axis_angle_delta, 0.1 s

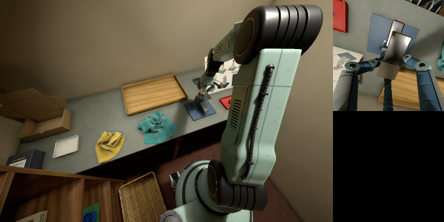R 471 -216 984, 1 -1 -100, 18 98 -1, 40, tips 0 -27 144, 28 11 146, -25 12 145. Base. Head -18 56. Camera 39 187 1544, 53 -17 -83, -31 -95 0

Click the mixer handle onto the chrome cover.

position: -0.1 0.1 -0.1; rotation: 0.62 0.78 -0.09 0.6; gripper: 4.2; thumb: 0.0 -0.2 0.0; index: 0.2 0.1 0.0; middle: -0.2 0.1 0.0
base: 0.0 0.0 0.0
